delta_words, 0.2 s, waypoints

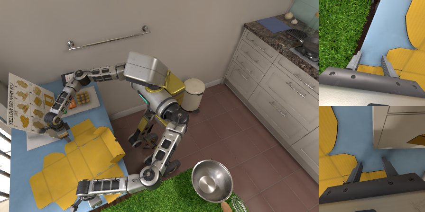R -551 1045 532, 0 100 0, -59 0 80, 56. L -293 1045 182, 0 100 0, -59 0 80, 56. Base. Camera 1057, 2 80 60, 100 -3 0

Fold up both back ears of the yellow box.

R right 1 down 1 near 3 L left 4 down 1 away 4 tipaway 0 open 1 B500500500
